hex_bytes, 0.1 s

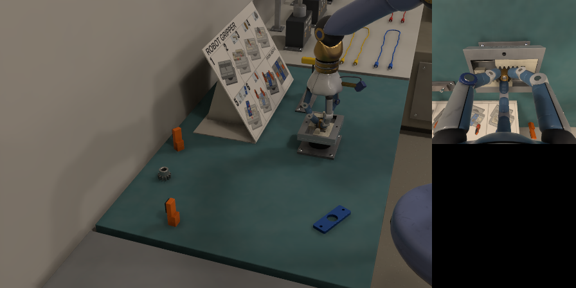R 259 735 1262, -1 100 1, -79 0 -61, 16, tips 0 -15 146, 14 8 147, -14 8 146. Camera 817, -2 54 84, 100 4 0

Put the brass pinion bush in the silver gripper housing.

800800800800800800CDC8008008008008008007F38077FF
